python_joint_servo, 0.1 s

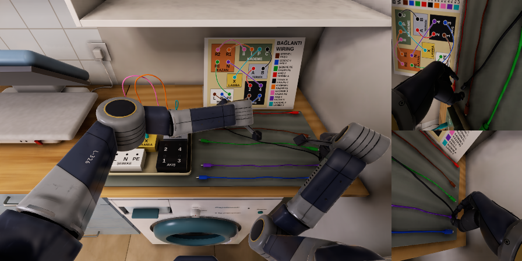R joints -3 27 35 115 -18 -96 -28, 428 -418 961, -9 -25 -96, 93 -36 0, 1, tips 15 35 124, 17 58 125, 6 46 62, -10 43 56, -22 42 50. L joints -14 83 -98 53 39 -70 39, 622 -94 944, 29 48 -83, -86 52 0, 21, tips 15 -22 125, 15 -72 126, 6 -43 74, -10 -40 66, -22 -39 59. Torso joints 594. Base. Head 0 48. Camera 113 -1 1454, 67 0 -75, 0 -100 0
right.servo_j([-0.044, 0.466, 0.612, 2.009, -0.319, -1.670, -0.486])
right.gripper.move(0.001)
right.move_thumb(0.015, 0.035, 0.124)
right.move_index(0.017, 0.058, 0.125)
right.move_middle(0.006, 0.046, 0.062)
right.move_ring(-0.010, 0.043, 0.056)
right.move_little(-0.022, 0.042, 0.050)
left.servo_j([-0.244, 1.445, -1.707, 0.924, 0.681, -1.229, 0.674])
left.gripper.move(0.021)
left.move_thumb(0.015, -0.022, 0.125)
left.move_index(0.015, -0.072, 0.126)
left.move_middle(0.006, -0.043, 0.074)
left.move_ring(-0.010, -0.040, 0.066)
left.move_little(-0.022, -0.039, 0.059)
torso.move(0.594)
base.move(0.000, 0.000, 0.000)
head.move(0.000, 0.839)

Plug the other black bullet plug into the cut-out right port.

right.gripper.move(0.000)
right.move_thumb(0.017, 0.045, 0.121)
right.move_index(0.018, 0.048, 0.122)
left.servo_j([-0.305, 1.419, -1.773, 0.874, 0.607, -1.253, 0.676])
left.move_middle(0.006, -0.043, 0.073)
left.move_little(-0.021, -0.039, 0.059)
